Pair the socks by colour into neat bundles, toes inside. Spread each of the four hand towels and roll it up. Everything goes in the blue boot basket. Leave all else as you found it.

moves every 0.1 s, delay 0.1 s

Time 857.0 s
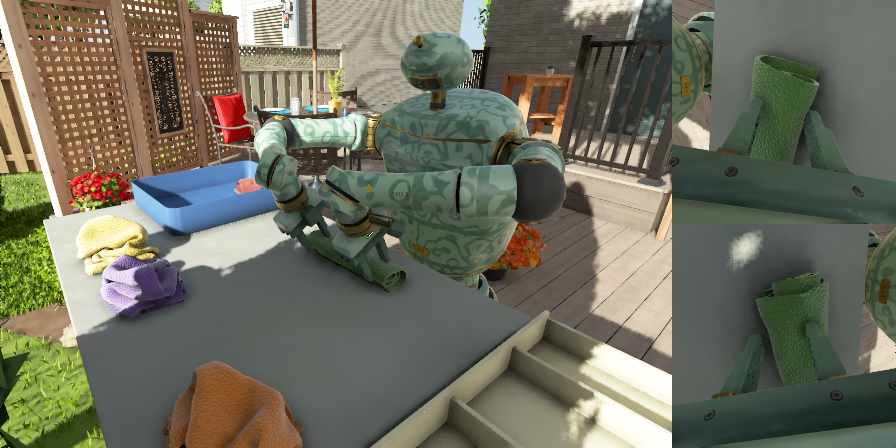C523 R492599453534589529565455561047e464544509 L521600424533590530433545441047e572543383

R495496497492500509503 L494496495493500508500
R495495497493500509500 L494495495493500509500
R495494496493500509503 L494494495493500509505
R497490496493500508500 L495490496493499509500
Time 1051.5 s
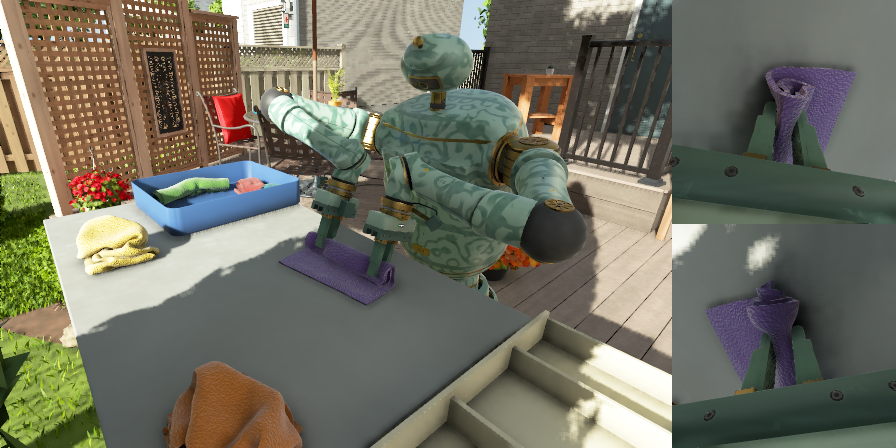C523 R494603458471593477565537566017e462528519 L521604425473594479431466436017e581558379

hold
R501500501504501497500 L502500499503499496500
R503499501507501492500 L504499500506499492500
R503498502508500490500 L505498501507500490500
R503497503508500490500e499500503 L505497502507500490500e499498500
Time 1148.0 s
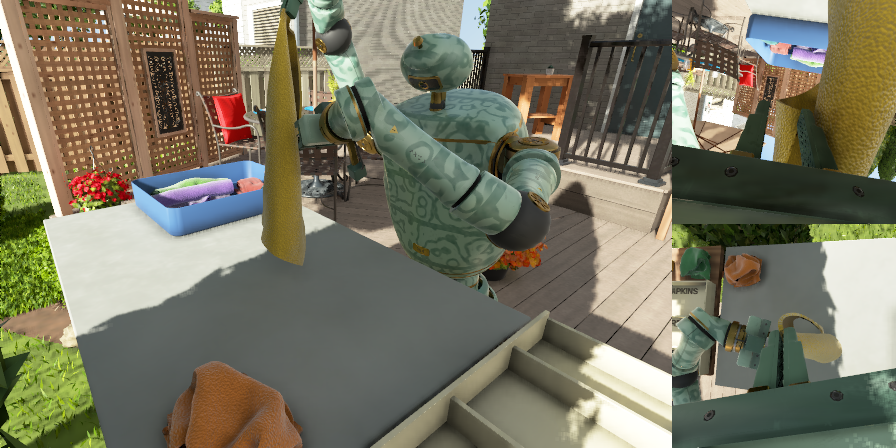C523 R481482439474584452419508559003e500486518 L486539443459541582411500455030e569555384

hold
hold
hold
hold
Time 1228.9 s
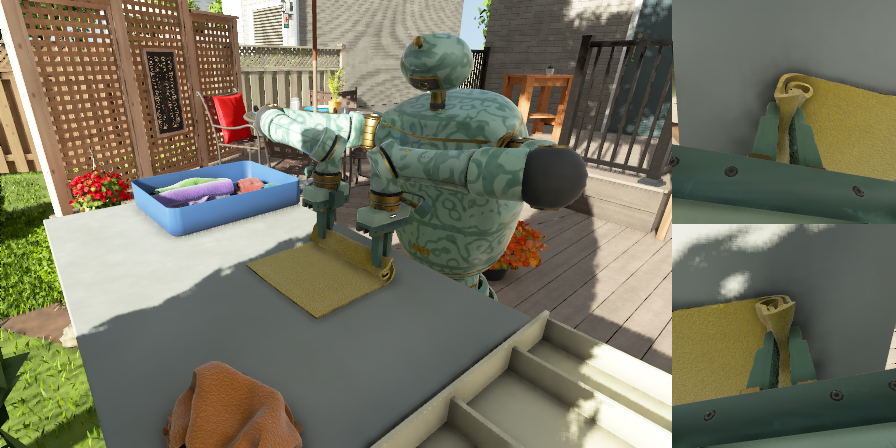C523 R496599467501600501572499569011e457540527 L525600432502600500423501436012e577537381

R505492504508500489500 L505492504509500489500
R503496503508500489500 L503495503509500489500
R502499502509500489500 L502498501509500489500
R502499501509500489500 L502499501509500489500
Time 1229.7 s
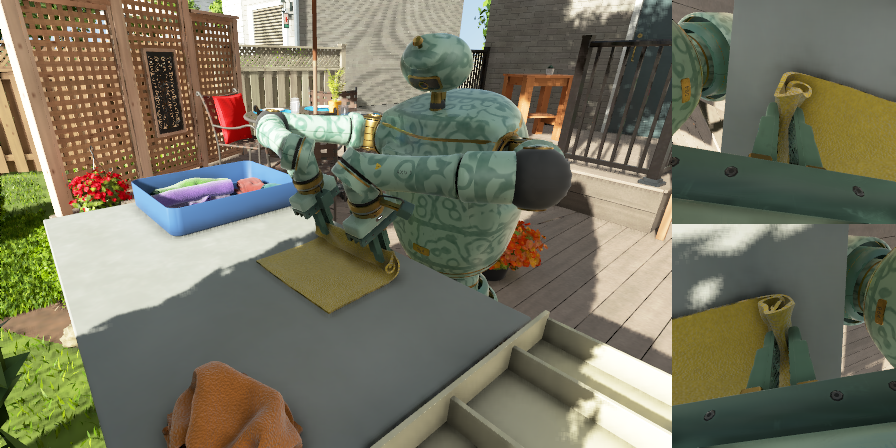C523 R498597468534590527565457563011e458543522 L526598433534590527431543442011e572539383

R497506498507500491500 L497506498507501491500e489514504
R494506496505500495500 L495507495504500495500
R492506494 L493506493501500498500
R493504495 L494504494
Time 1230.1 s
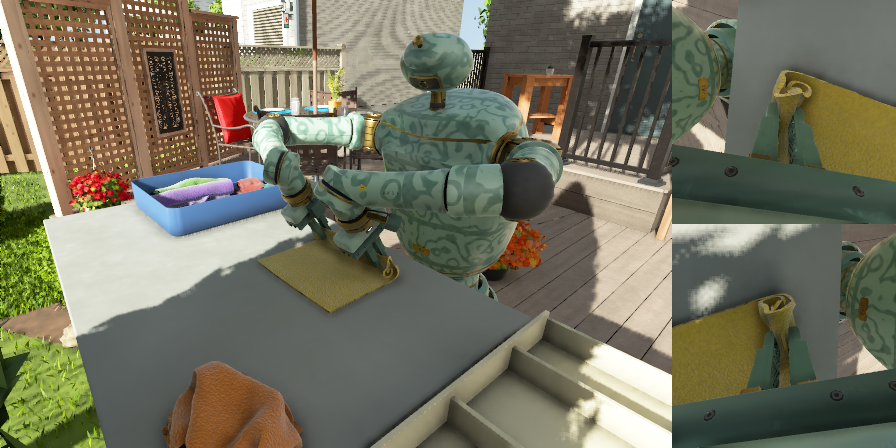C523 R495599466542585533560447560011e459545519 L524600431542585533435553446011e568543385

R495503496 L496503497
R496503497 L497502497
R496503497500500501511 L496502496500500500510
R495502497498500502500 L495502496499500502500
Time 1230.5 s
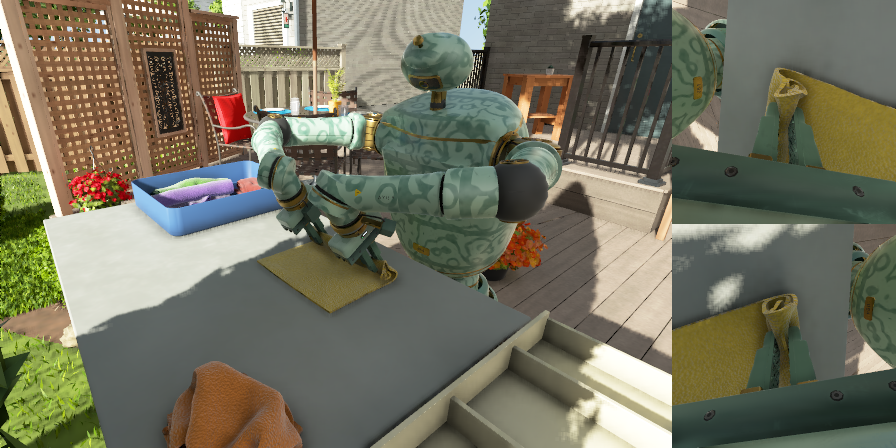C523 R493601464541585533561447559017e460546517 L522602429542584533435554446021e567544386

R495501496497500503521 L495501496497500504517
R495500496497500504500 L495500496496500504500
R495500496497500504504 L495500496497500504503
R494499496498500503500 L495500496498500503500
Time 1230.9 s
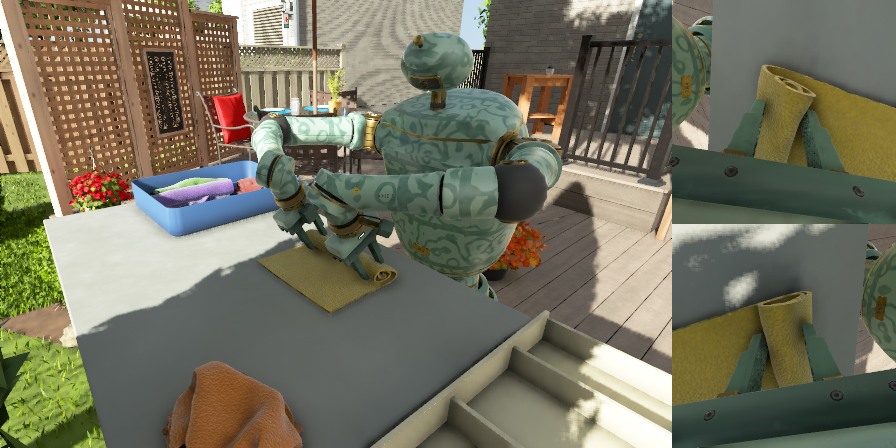C523 R491601462537588529563453562042e460545517 L519602427538588529432547444041e567544386

R494498495499500502503 L495499495499500502503
R495498494499500501500 L494498494499500501500
R495498494498500501500 L494498495499500501500
R494499495497500503500 L494498495498500503500
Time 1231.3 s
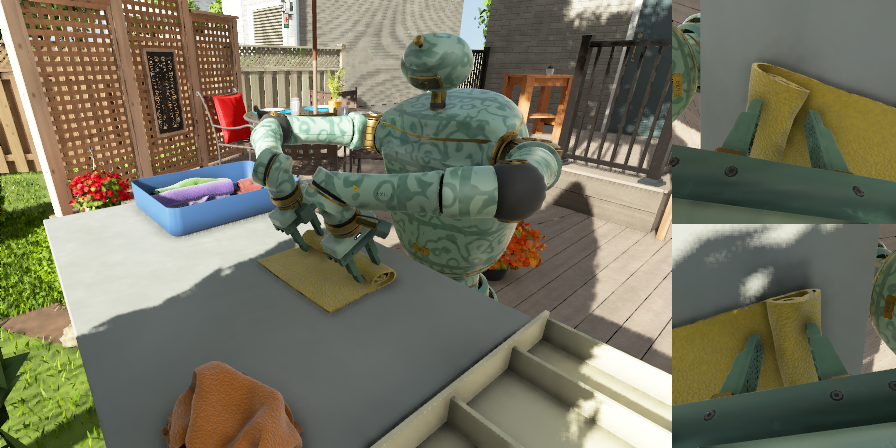C523 R488601460535589528564455563045e460544516 L517602425536589528432545443044e566544386

R494499495497500504504 L494498495496500504505
R495499495497500505500 L495499495496500504500
R495498495496500505500 L495499495496500505500
R496494496494500508500 L496495496494500508500
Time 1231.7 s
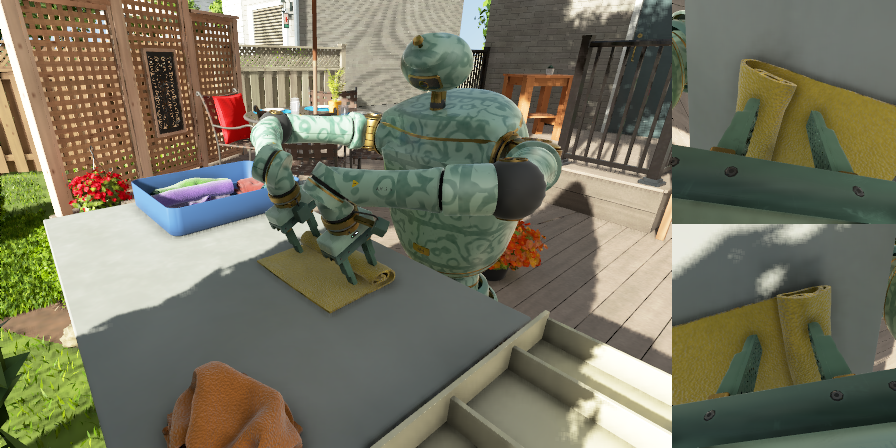C523 R485601457529593523567463565049e460542516 L514601423530593523429538441049e567543386

R497490498491500511500 L498490498491500511500
R498488499490500512500 L499488499490500512500
R499488499491500511500 L499488500491500512500
R502490501491500511500 L502491502491500512500
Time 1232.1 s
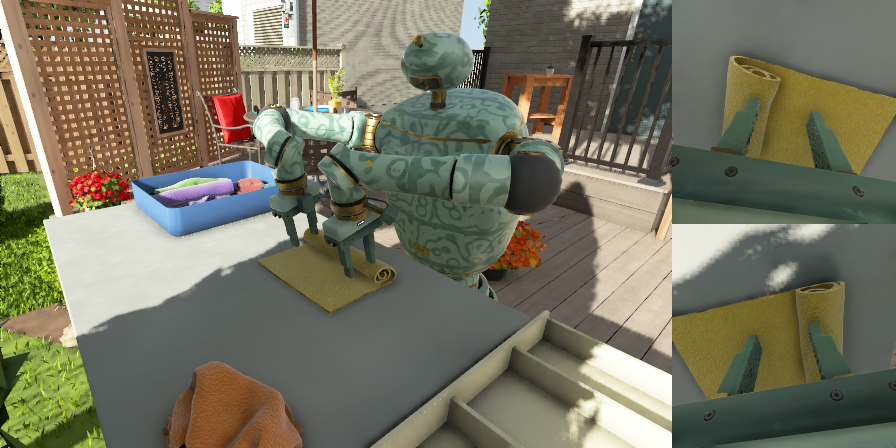C523 R484596457512599510571484568049e459538521 L513597422513599509424516437049e572540384

R506492504490500512503 L506493504490500512500
R508493506490500512500 L508493506490500512500
R508493506491500512500 L508493506491500511503
R508493505491500512500e500489507 L508494505491500511500
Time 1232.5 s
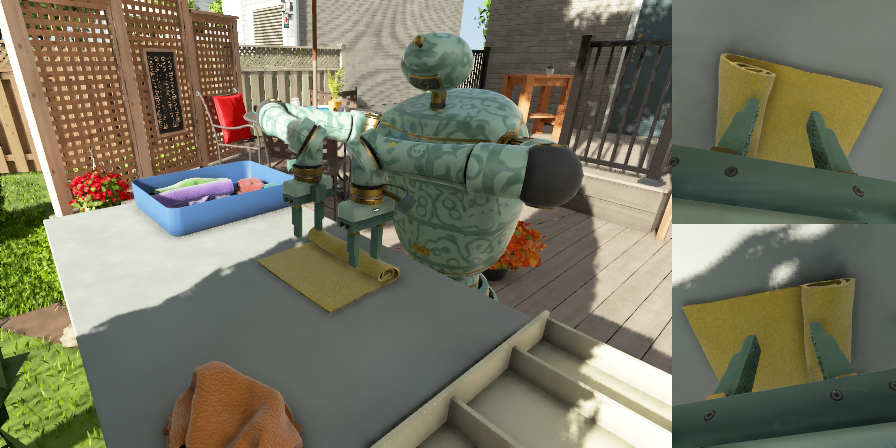C523 R487593459494600495572508569052e458535526 L515594424495600495423493436053e577536382

R507493505491500511500e501488506 L507494505491500511500
R505496504495500507500 L505495504495500507500
R502498501 L502498502
hold
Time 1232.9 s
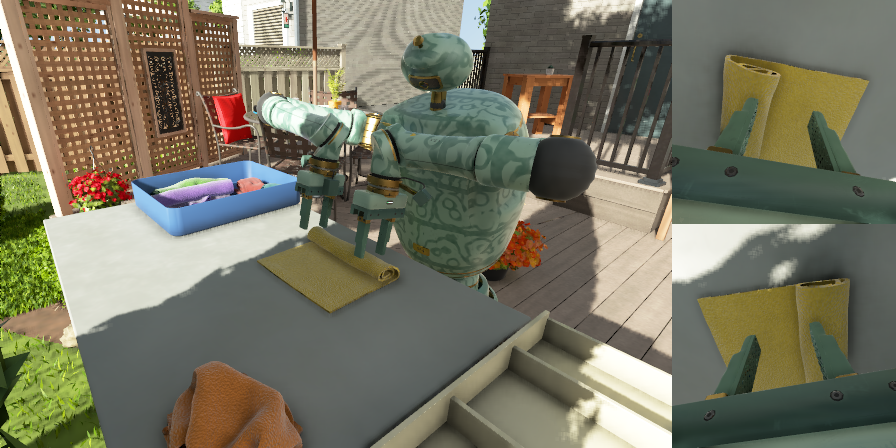C523 R489591460483598487571521567052e458532527 L517592425484598487425479437052e579534381

hold
hold
hold
R509506508499500502503 L508507507498500502503
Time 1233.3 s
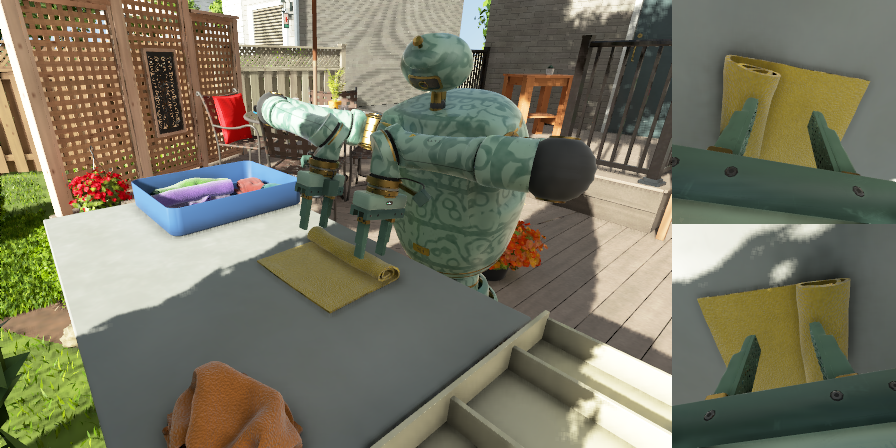C523 R489591460484598487571521567052e458532527 L517592425484598487425480437052e579535381

R517513516497500503505 L516514515496500504505
R520515519497499504500 L519515518496500504500
R518515518497500504500 L517514517497500504500
R512515511 L511515510
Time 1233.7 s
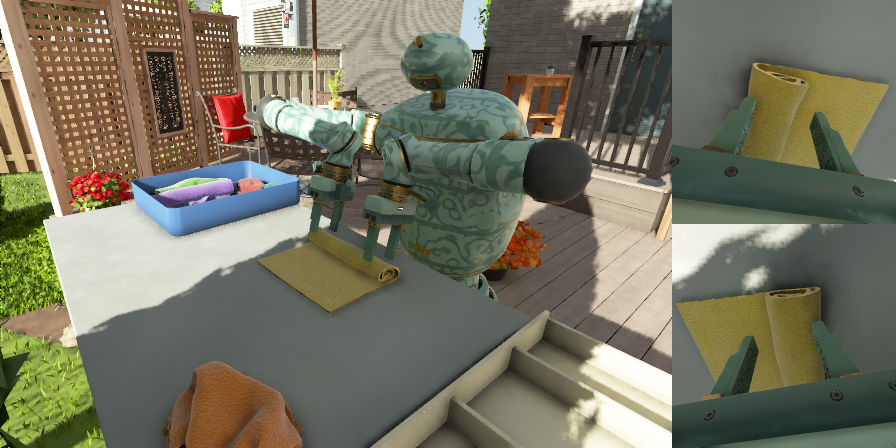C523 R497598467478596482569528566057e458534527 L525599432478596482426472439057e577536382

R505513504 L504514504
R501513501 L501513501
R500512500500499500494 L500512500500500500494
R499507499499499501500 L499507499499500501500
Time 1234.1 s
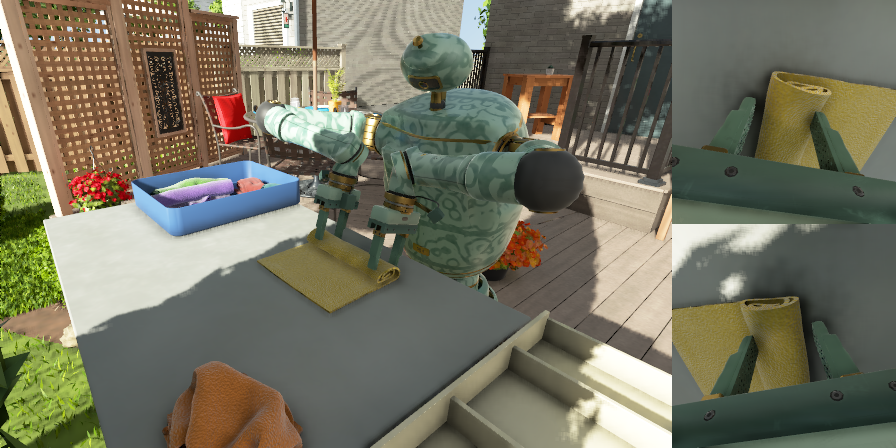C523 R498604468478596482569529567051e457538526 L525605433478596482426471439054e576540381

R498502499499500502493 L499502499498500502491
R498500499499500502500 L498501498498500502500
R498500498498500502493 L498500498498500502492
R498499498498500503500 L497500497498500503500
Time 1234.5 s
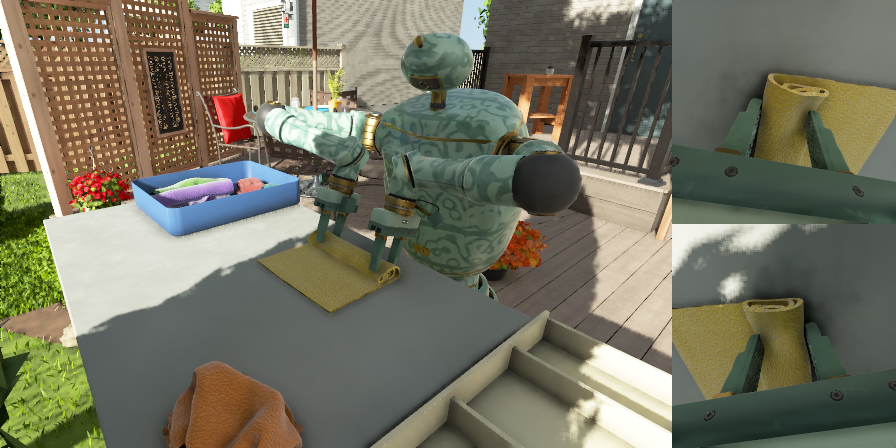C523 R497604467475595480568532566037e457538526 L525605432475595479427467440037e575540382

R498499499498500503495 L497500498498500502495
R498499498 L498499498498500502500
R498500499499500501494 L498499498499500502494
R498499499499500501500 L498500498499500501500
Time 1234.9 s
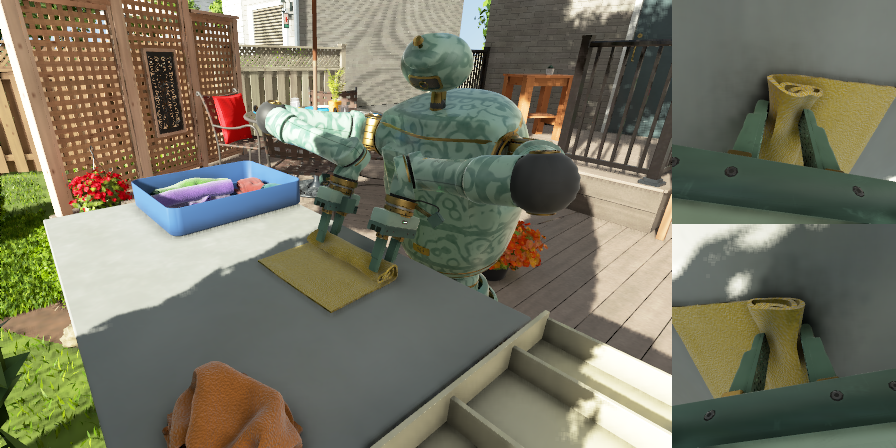C523 R496604467472593477567536565027e458537525 L524605431472593477428463440028e575540382

R498499499499500501494 L498500498499500501493
R498499498499500501500 L498499498499500501500
R498500498499500502500 L498500498499500501500
hold
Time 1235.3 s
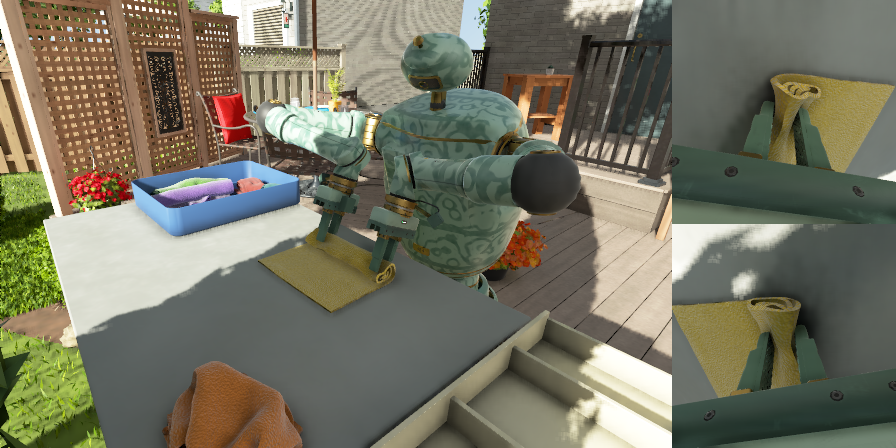C523 R495603466470592476566538565022e458537525 L523605431470592476429462441022e575540382

L500500499
hold
hold
R500500500 L500500500
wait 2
R500500500
hold
R500500500500500500490 L500500500500500500490
R500500500500500500490
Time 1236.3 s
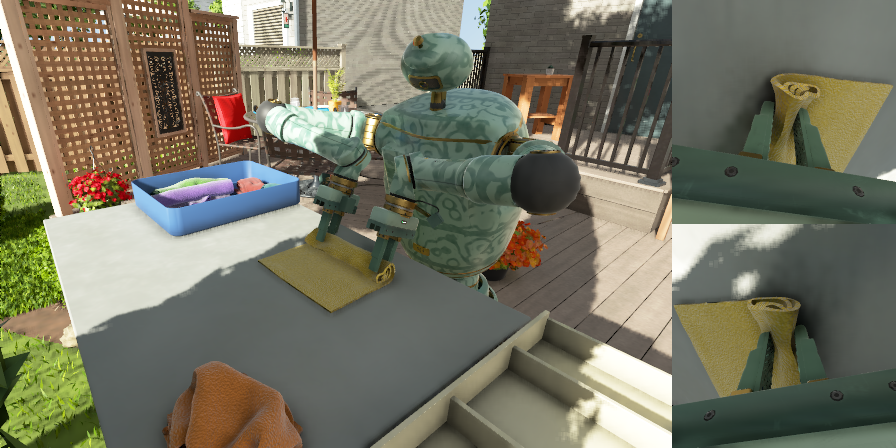C523 R495603466470592476566538565022e458537525 L523604431470592476429461441021e575540382

R500500500500500500490
L500500500500500500495
R500501500500500500495
R500501500500500500495 L500500499500500500494
R500501501500500500504
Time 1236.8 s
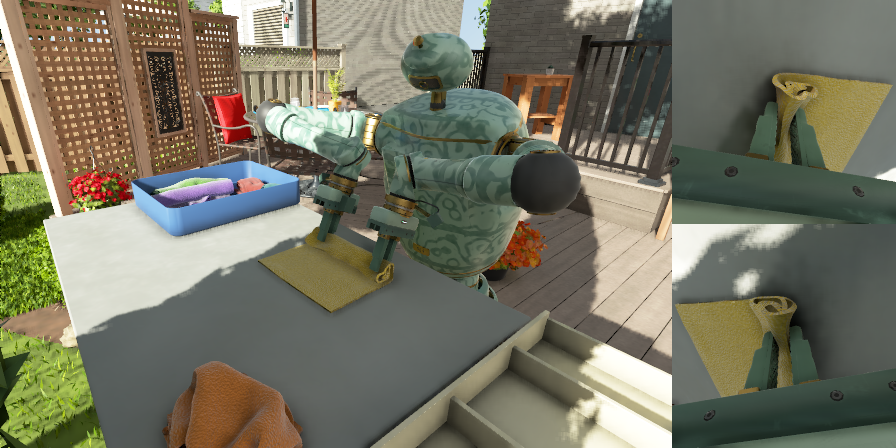C523 R495603466470592475566539564013e458536525 L523604431470592475429461441014e575539382

R500501500
R499501500
hold
hold
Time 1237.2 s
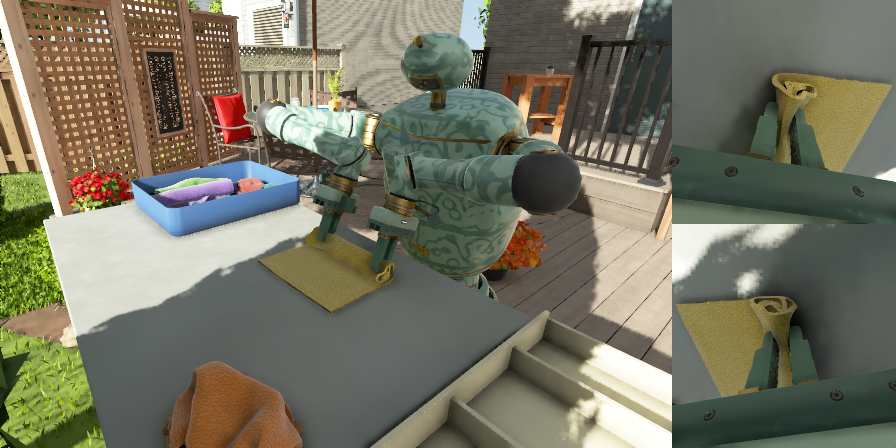C523 R495603466470592475566539564013e458536525 L523604431470592476429461441014e576540382

R502501501504500496492 L501499501503500495500
R503500502507500492500 L503498501507500491500
R503499503508500490494 L504497502508500490500
R504498503508501490500 L504496502508500490500
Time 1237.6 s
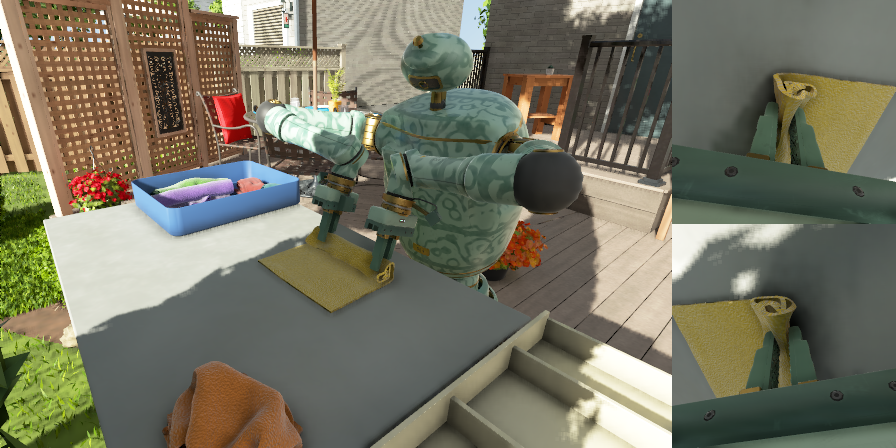C523 R495603466477595481569530567012e457538526 L523604431477596482427471439014e577539381

R503496503509501489500 L503495502509500489500
R503494502510500488500 L503494502509500488490
R503493502509500488500 L503492502509500489500
R503493502509500488500 L503491502509500489495
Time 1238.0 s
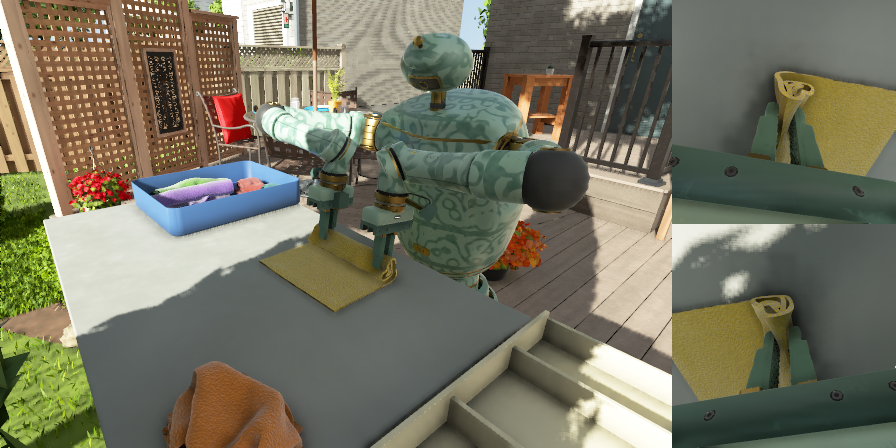C523 R497600467493600495572508569011e457539527 L524601432494600494423491436012e578538381

R503492502509500488500 L503491501509500489500
R503492502509500489500 L502492502510501488500
R502494501509500489500 L502495501510501488500
R501497500510500488500 L501497500509500489500
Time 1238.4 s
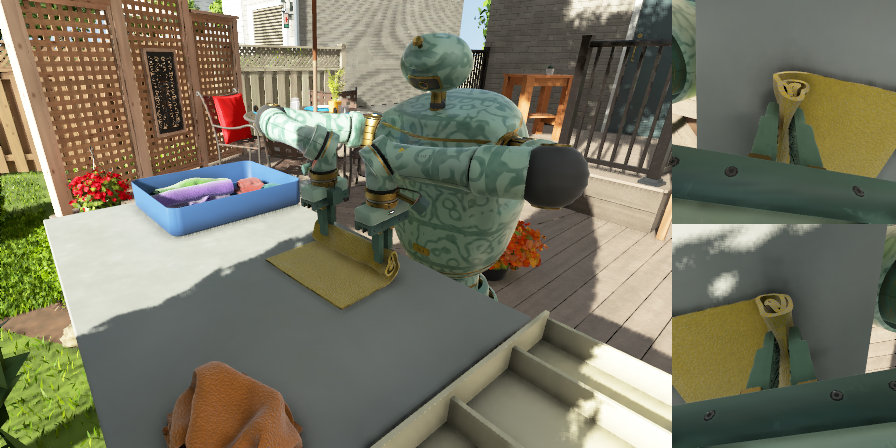C523 R498597467510599508572487568011e457540526 L525598432511599509423514437012e576537382

R500499500509500488500 L500499500509499489500
R500499500509500489500 L500499500509500488500
R501499500509500489500 L501498500510500488500
R501499500509500489500 L501499500509500489500
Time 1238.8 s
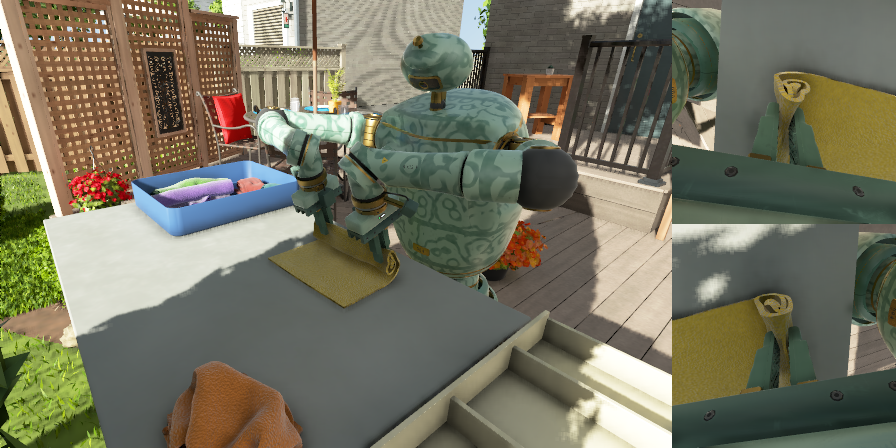C523 R498596467527594522567465565011e458542522 L525597432528593522428535440012e573539383

R499503500509500489500 L499502499509500489500e490511503
R497506499508500490500 L496506496507500491500e490530502
R494507495505500494500 L493507493504500494500e493532501
R491506493 L492507493e495519502
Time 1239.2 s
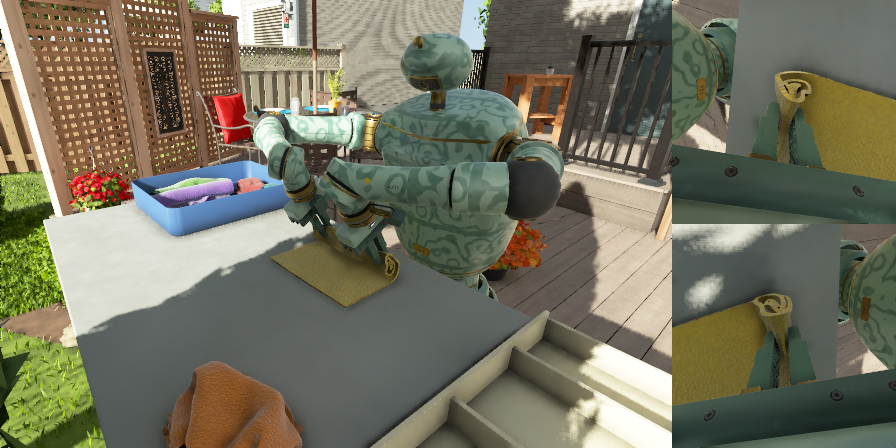C523 R496598466541585533561447560011e459544518 L524599431541585533434552446012e569548384

R492505495 L494505495e496506502
R494503496 L495503497e497499502
R496503496 L496502497
R496503497500500501510 L496503497500500500510
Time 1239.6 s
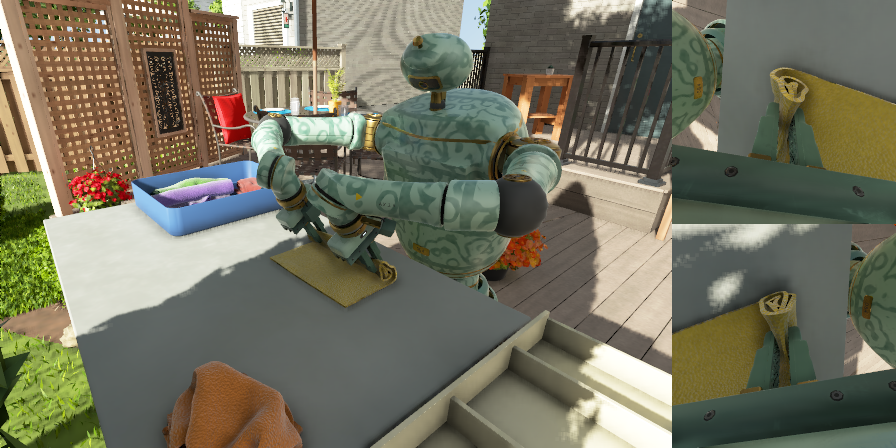C523 R493600464542584533560447560011e460545516 L521601429542585533435553446012e567549385

R495502496499500502500 L496503496499500502500
R494501496498500503517 L495501496498500503517
R494501496497500503500 L495500496497500504500
R494500496497500503503 L494500495497500504503
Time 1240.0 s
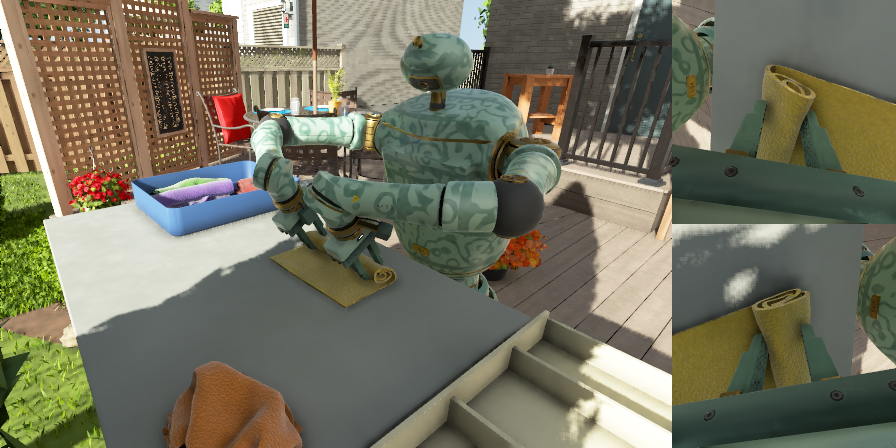C523 R491601462539586532562449560038e460544515 L519602427540586531434550445039e567550385

R495499495 L494500495498500502500
R495499495 L494498495499500501503
R495499495499500501500 L495498495
R495498495499500502505 L495498495499500501500
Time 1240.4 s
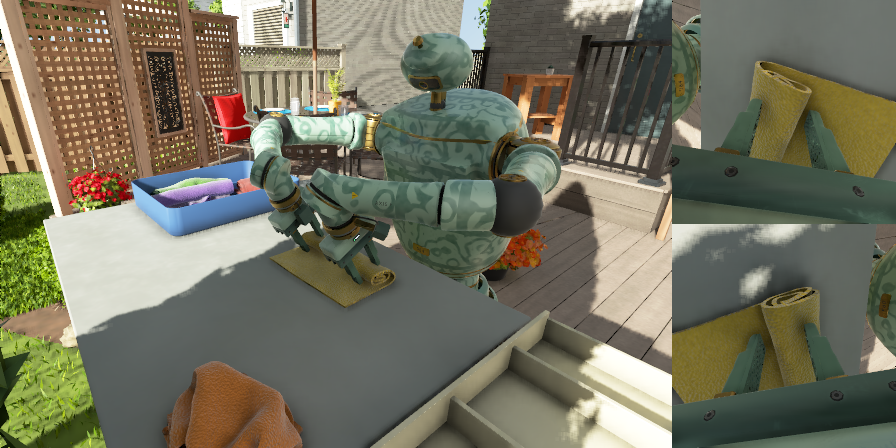C523 R488601459537588530563452561041e461544514 L516602424537588529432547444045e566550386

R494498495498500503500 L494498495498500503500
R494499495497500504500 L494499495497500504504
R494499494496500504500 L494500495496500504500
R494498494496500505500 L494499495496500505500
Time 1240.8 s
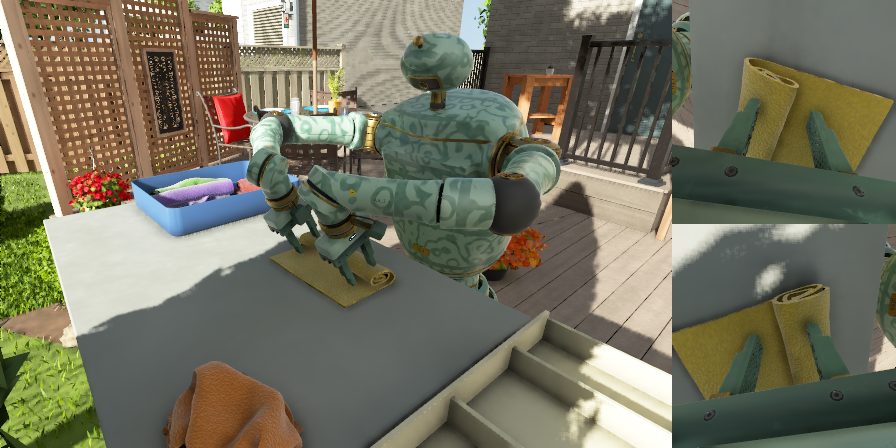C523 R486601457533590527565457563047e461543514 L513601422533591526430542442049e566549386

R495494496493500509500 L496494496493500508500
R498490498491500512503 L498490497491500512500
R499487499490500513500 L499487499490500513500
R499488499489500513500 L499488500490500512500
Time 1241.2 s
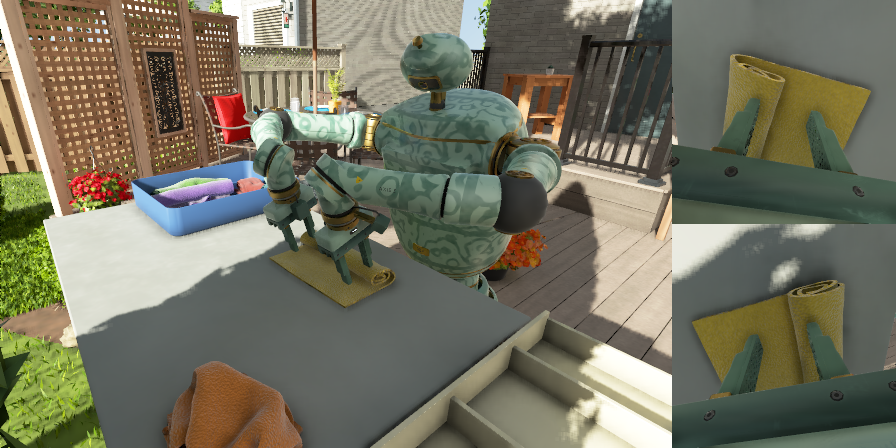C523 R484598455520597517570474567049e460539518 L512599420520597516425525439049e570547384

R501490501490500512500 L502490502490500512500
R506492504491500512500 L506493504490500512503
R508493505490500512500 L508494506490500512500
R508494506490500511503 L509493506491500512500
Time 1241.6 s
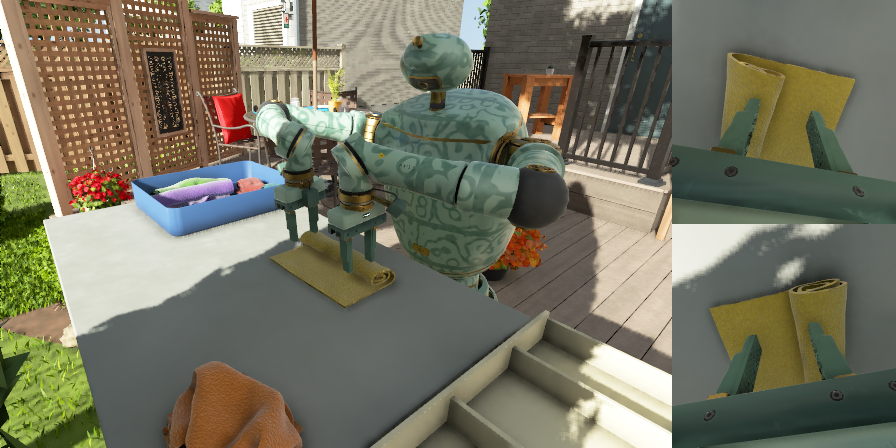C523 R485594456501600501572499569049e459535524 L513595421501600501423501436052e575545381

R508493506491500512500 L508493506491500512500
R508493505492500511500 L508494506491500510500
R505495504495500506500 L505496504495500506500
hold
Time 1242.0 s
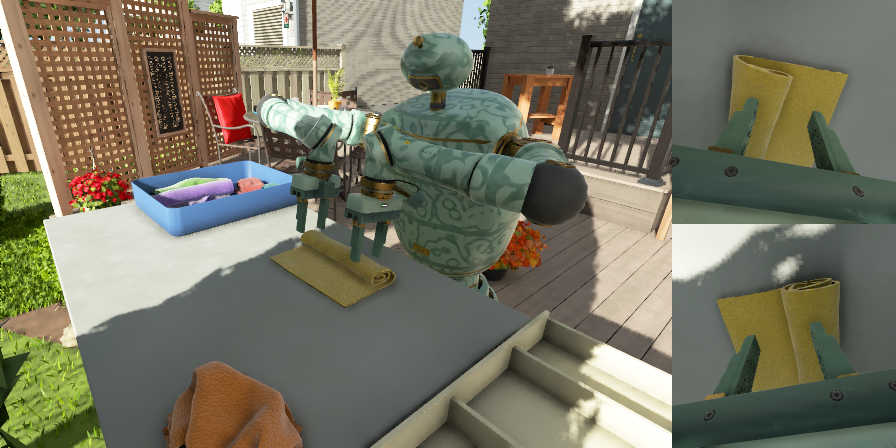C523 R488591458484598488571520568052e458532527 L516592424485598487424480438052e578542380

L500500500500500500500
R501500500
hold
hold
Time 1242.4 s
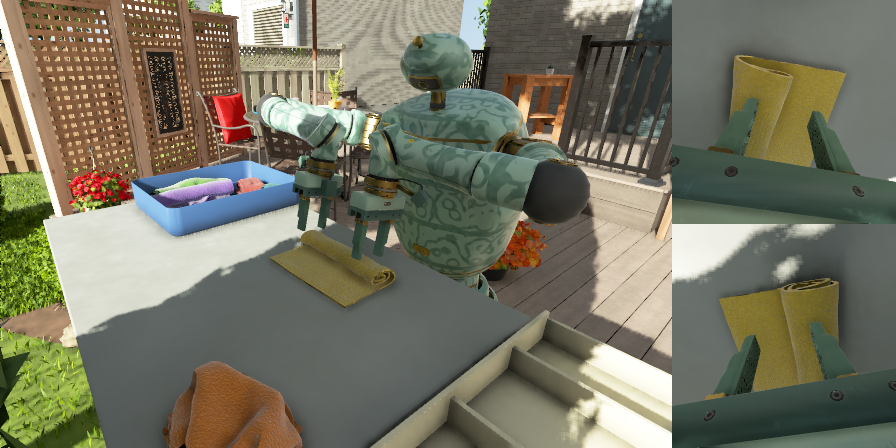C523 R488591458484598487571520567052e458532526 L516592424484598487425479438052e578542380

hold
hold
R506506505498499503504 L506507506499500501506
R512513510497499505508 L511514511497500503512
R515515512497500505500 L513516513497500504500
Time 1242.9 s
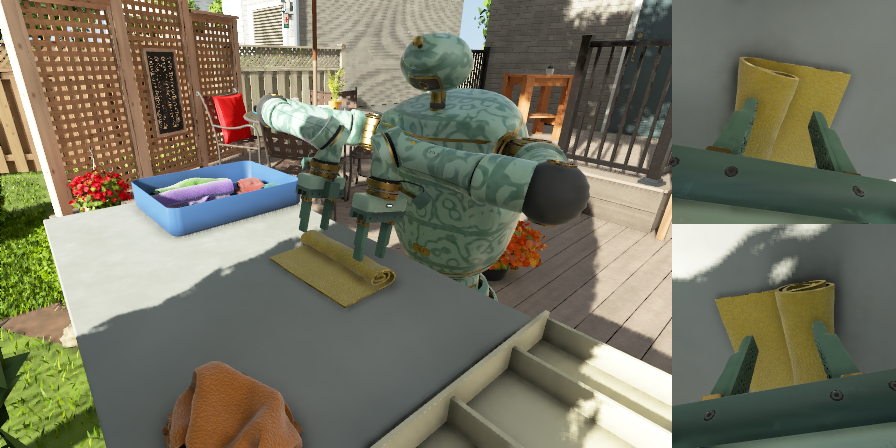C523 R491594461481597485570524568060e458533526 L518595426482597485425476438064e578544380

R514515511497500504500 L512516512497500503500
R508515507498500502500e500504498 L507515507498500502500
R503514503 L503514503
R501513501 L501513500
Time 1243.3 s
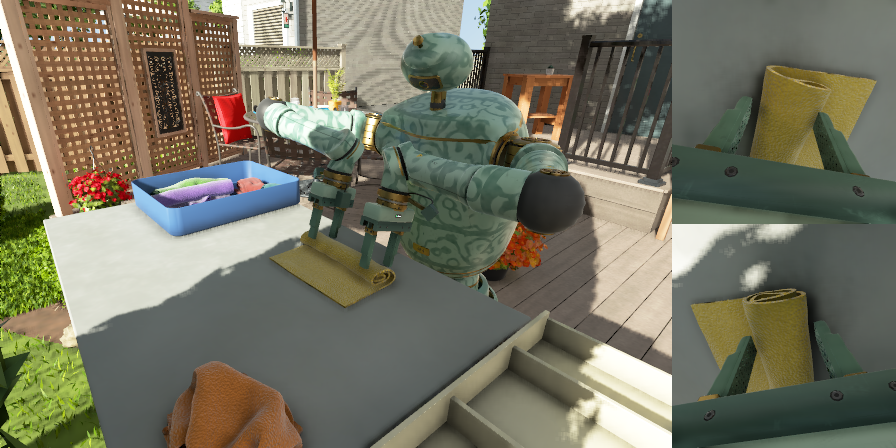C523 R494601464477596482569529566061e458536525 L522602429478596482426472439064e578547380

R500512501500500500493 L500512499500500500492
R499507500499500501500 L499507499499500501500
R498502499499500502493 L498501499499500502489
R497500498498500503500 L497501498498500502500
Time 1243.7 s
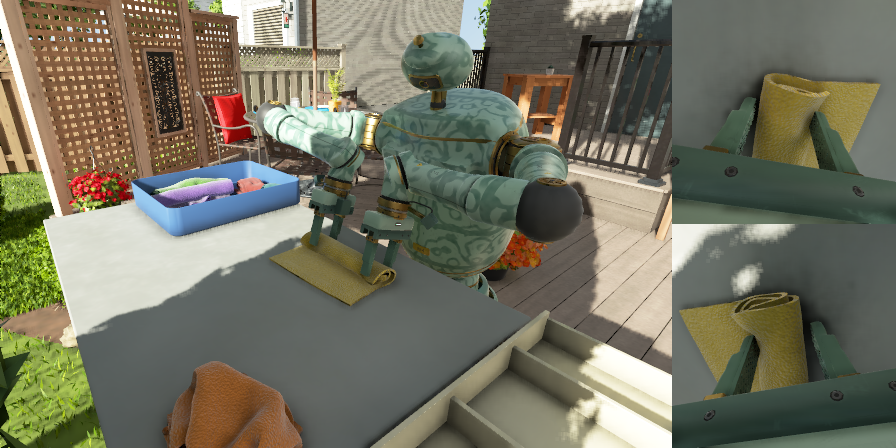C523 R494604463476595481568531566047e458538525 L521605429477596481426470439049e578550380

R497500498498500503493 L497500497498500502490
R497500498498500502500 L497500497498500503490
R497499498498500502493 L497499498498500503494e500505499
R497499498499500502500 L498499498
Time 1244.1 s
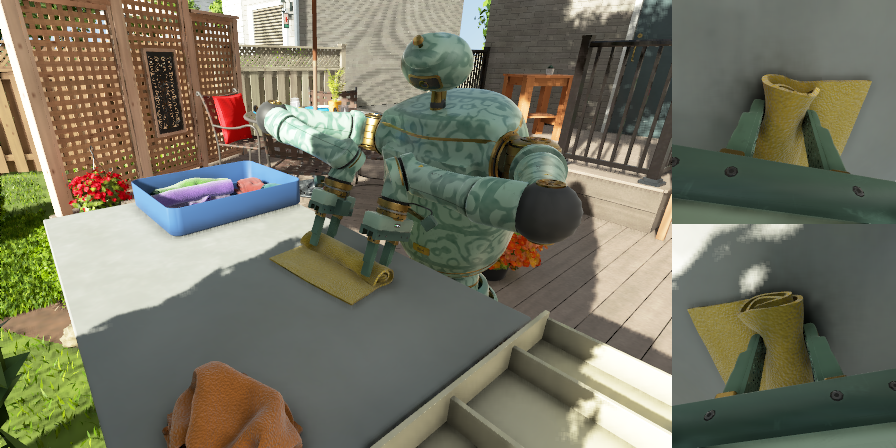C523 R493604462472594478567535565034e458537524 L520605428473594479427466440036e578551380

R498499498499500502493 L498499498499500501490
R498499499 L498498498499500501500
R498499499499500501493 L498499498499500501492
R498499499499500501500 L498499498499500502500
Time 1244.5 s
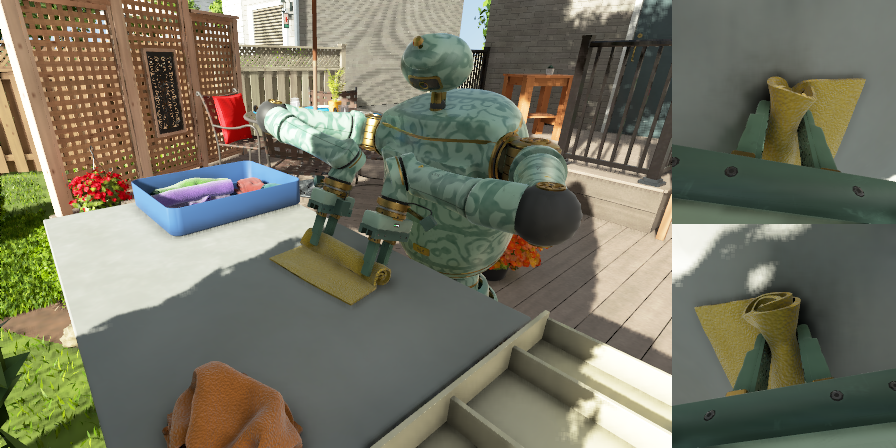C523 R492603462470593477566538565023e458537524 L519605427472593478428464441026e578551380

R498500499 L498499498
R499500499500500501500 L499499499499500500500
hold
R500500500500500500496
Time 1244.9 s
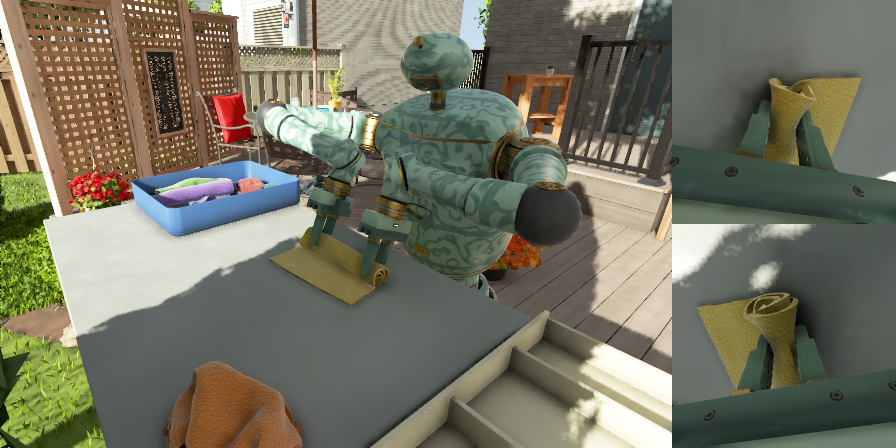C523 R491603461469592476566539565023e458536524 L518604426471593477428463441026e577551380

R500500500500500500492 L501500500500499500490
R499500500 L500500500
hold
hold
R500500500500500500491 L500500499500500500490
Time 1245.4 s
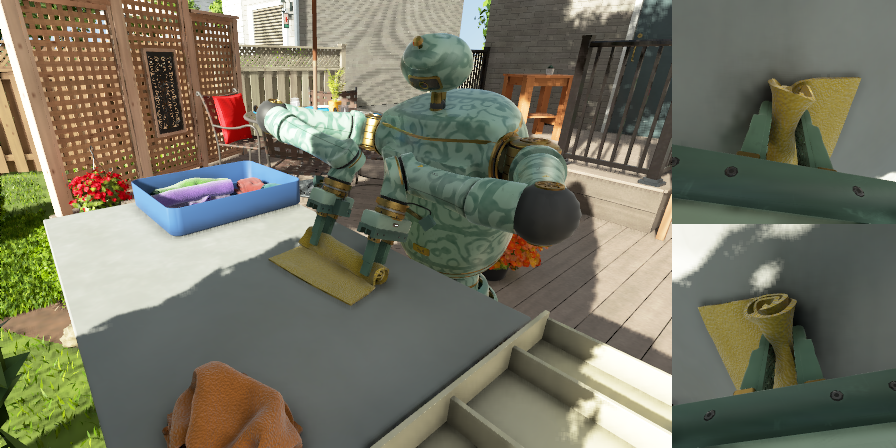C523 R491603461470592476566539565019e458537524 L518604426471593476429463440024e577551380

hold
R499500500
hold
hold
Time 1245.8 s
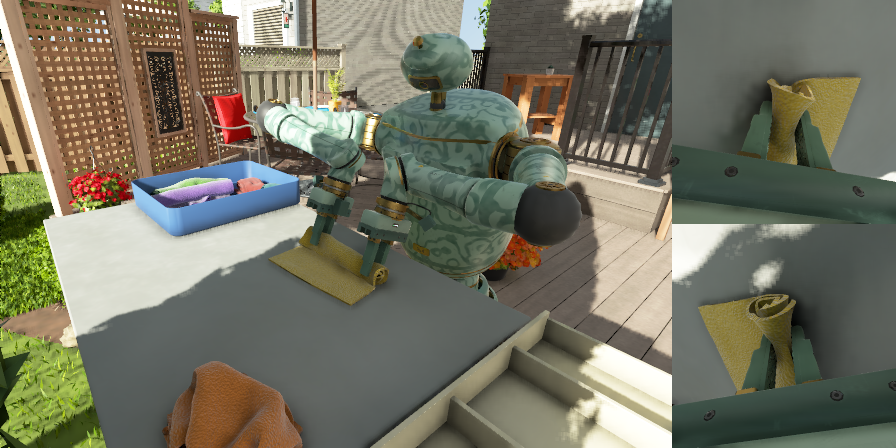C523 R491603461470592476566539565016e458536524 L518604426471593477429463441023e577551380

R500500501500500500504
hold
hold
R500500500
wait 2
R501499501503501496492 L501498500503500496500
R502498501507501492500 L502496501506500492500
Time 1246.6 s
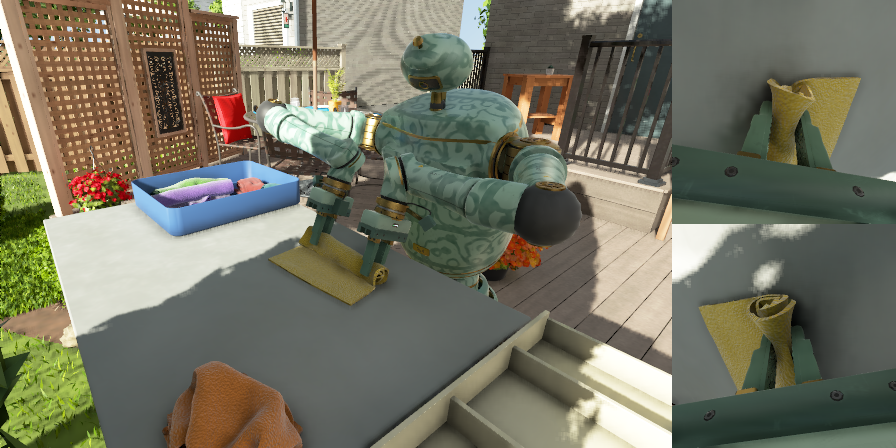C523 R491603461472593477567536565015e458537525 L518604426473594478428466440023e578551380

R502498502508500490500 L502496501507500491500
R502497502508500490500 L502496501508500491500
R501496502509501490500 L502494501508500490500
R502494502509500489500 L502493501509500489500
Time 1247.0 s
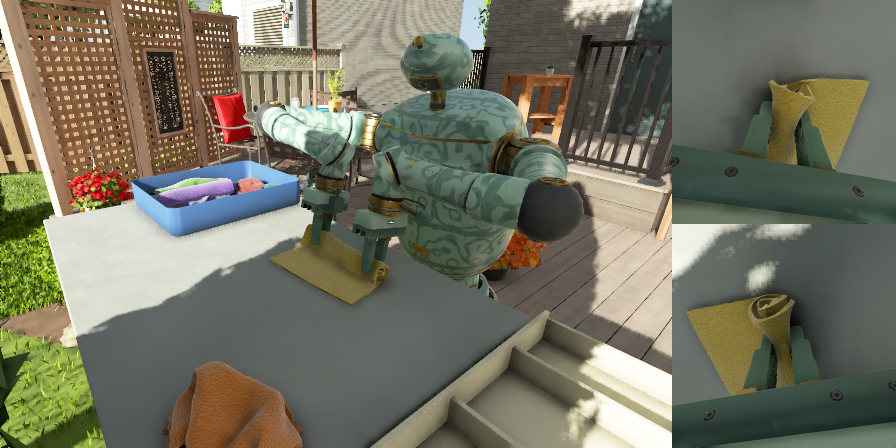C523 R492601461486598490571517568015e458538525 L519602427487599490424484437023e577549380

R502493502509500488500 L502492501509500489500
R502492502509500488500 L502491501509500489500
R502491501509500488500 L502491501509500489500
R502491501510500488500 L502492501509500489500
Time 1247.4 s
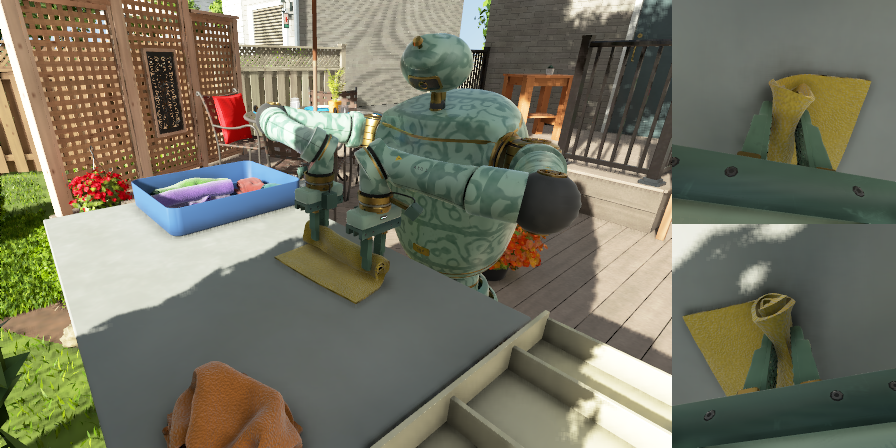C523 R493598462504600503572495569015e458538525 L520599427505600504423506436023e576546381

R501495501510500489500 L501495500508500489500
R501498500509500489500 L500497500508500489500
R500499500509500488500 L500498500509500489500
R500499501509500488500 L500498500509500489500
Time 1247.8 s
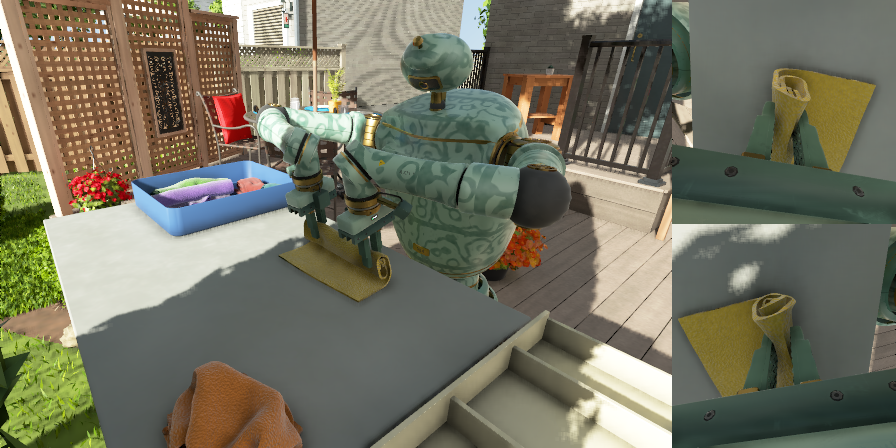C523 R493597462521596517570473567015e459539521 L520597427522596517426528439019e572545382

R500498500509500489500 L500498499509500489500
R500499500509500489500 L500499499508500490495
R499503500509500489500 L499502498508500490500
R497506498508500491500 L498505497506500493500e492511504
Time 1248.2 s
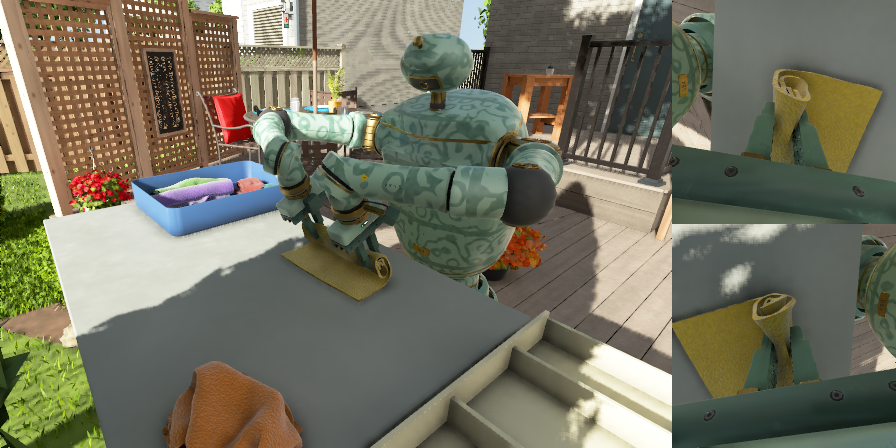C523 R492597461537588529563453562014e460542516 L519597427537588529432547444019e568545385

R493506495505500495500 L495505495e496511502
R490505493502500498500 L494505494e495506503
R491504494 L495504495e494503503
R494503496 L496503496
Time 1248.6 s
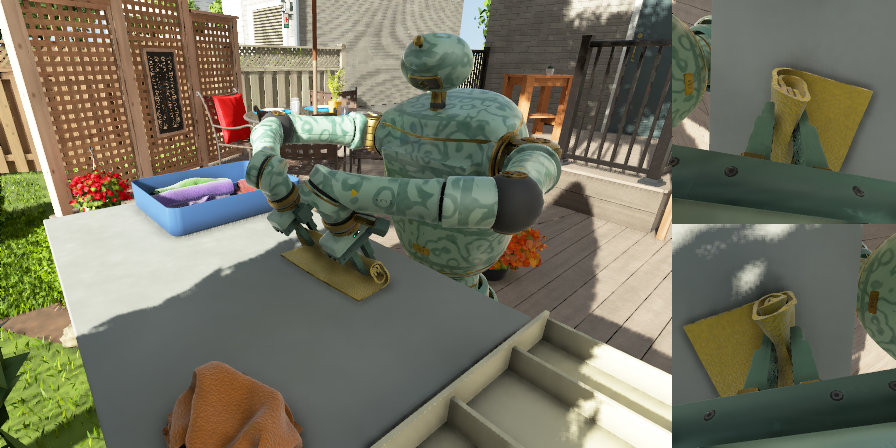C523 R489599458542585533561447559014e462543512 L517599424539587531433550445019e566549386

R495503497 L497502497
R495502497500500501512 L497502497499500500514
R494502496499500502500 L496502496497500502500
R493501496498500503524 L494501495495500505530
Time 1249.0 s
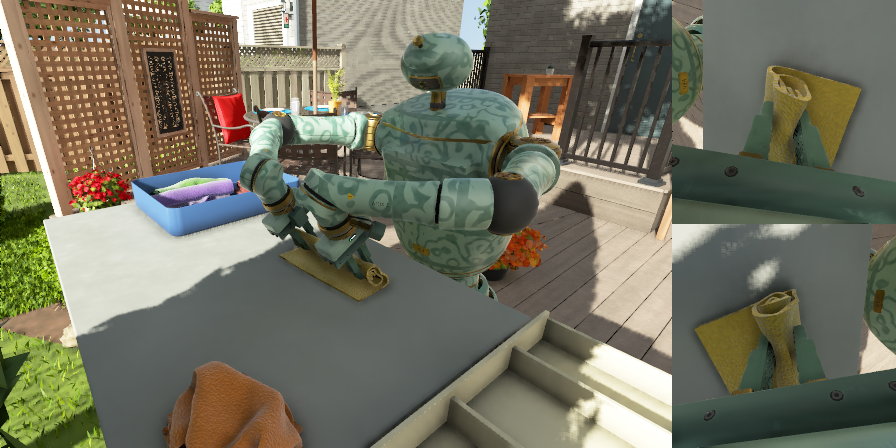C523 R486600456540585533561448560027e463543510 L515601423538588530433548444033e565549386

R494500495497500504500 L493500495495500507500
R494500495497500504500 L494500495495500507500
R494500495498500503500 L494500495
R494499495499500501503 L493499494499500501503
